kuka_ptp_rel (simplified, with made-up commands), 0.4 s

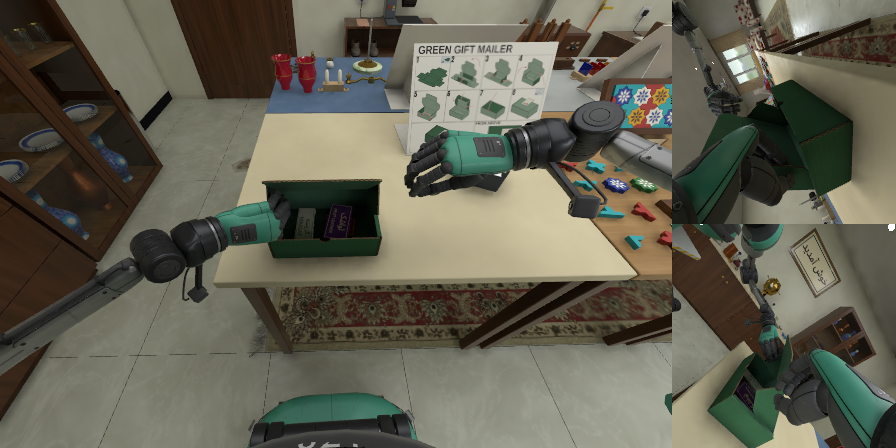R joints 53 76 -49 111 139 -53 -88, 450 -167 986, 27 47 -84, -11 88 46, 4, tips 16 38 123, 21 56 125, 4 58 125, -13 57 122, -27 59 110. L joints 16 57 -34 126 56 -18 -83, 496 99 902, 93 -16 -34, 17 98 1, 0, tips 15 -34 123, 21 -46 124, 4 -47 125, -12 -50 120, -27 -49 108. Torso joints 237. Base. Head -3 43. Camera 138 -4 1283, 63 -4 -77, -5 -100 1

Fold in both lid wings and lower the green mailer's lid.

R: PTP_REL {A1 4.80, A2 -6.78, A3 -0.26, A4 -8.84, A5 2.73, A6 -10.62, A7 11.89}
R: GRIP(0.0)
R: SET_thumb({thumb_x -1.2, thumb_y -3.5, thumb_z 4.8})
R: SET_index({index_x 0.0, index_y -2.7, index_z 2.1})
R: SET_middle({middle_x 0.0, middle_y -6.1, middle_z 1.8})
R: SET_ring({ring_x 0.0, ring_y -5.0, ring_z -0.1})
R: SET_little({little_x 0.0, little_y -4.0, little_z 0.0})
L: PTP_REL {A1 0.02, A2 0.03, A3 -0.02, A4 -0.02, A5 0.06, A6 0.04, A7 -0.03}
